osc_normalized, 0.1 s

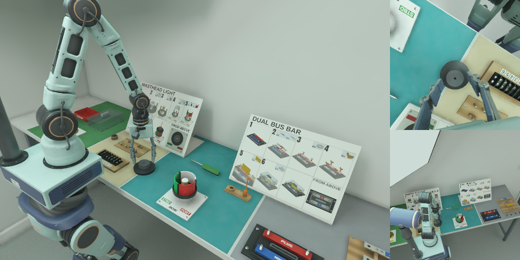R 295 -126 60, 0 0 -100, -66 75 0, 70. Base. Camera -367 -749 712, 76 42 -49, 51 -86 4

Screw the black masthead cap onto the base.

[0.004, 0.001, -0.029, 0.000, 0.000, 0.000, -0.01, 0.000, 0.000, 0.000]
